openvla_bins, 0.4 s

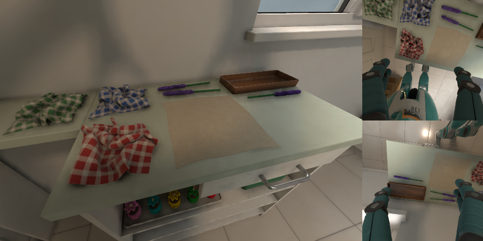R 274 -263 199, 1 77 64, -91 28 -32, 126, tips 0 -75 146, 12 74 147, -12 74 147. L -79 -204 141, 0 77 64, 90 -27 33, 126, tips 0 75 145, 12 -74 147, -12 -74 147. Base. Head -25 40. Camera 1052, 0 -77 -64

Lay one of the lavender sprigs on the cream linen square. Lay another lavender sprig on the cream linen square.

128 128 128 128 128 128 255 128 128 128 128 128 128 128 128 128 128 128 128 128 128 128 255 128 128 128 128 128 128 128 128 128 133 88 118 128 128
